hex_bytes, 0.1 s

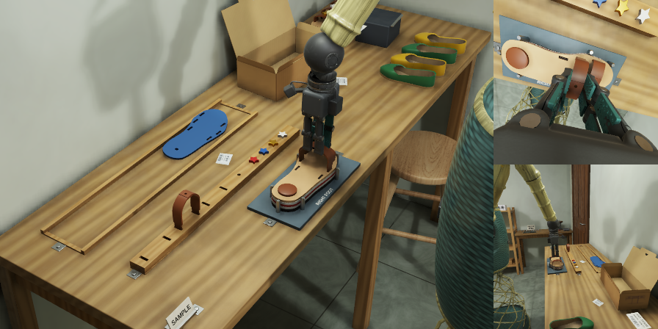R 167 971 1461, -1 100 0, 56 0 83, 23. Base. Camera 1080, 0 58 82, 100 0 0

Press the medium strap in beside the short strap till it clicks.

7FE7FC81D800800800E01800800800
